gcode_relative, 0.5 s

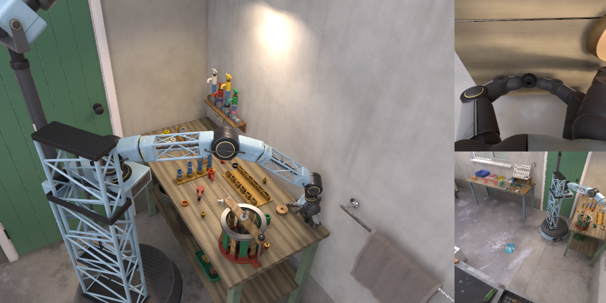R 457 -854 8, 14 -6 -99, 63 77 4, 24, tips 0 -26 158, 30 125 157, 0 21 160, -30 125 157. Base. Camera -801 -874 1291, 75 29 -59, 39 -92 5

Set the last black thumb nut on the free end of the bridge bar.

G91 G1 X0.1 Y0.4 Z2.8 A0.0 B0.0 C0.0 S6.2
M100 (thumb) 0.0 8.2 -2.5
M100 (index) 0.0 -13.0 10.1
M100 (middle) 0.0 -9.4 -4.1
M100 (ring) 0.0 -12.2 9.7
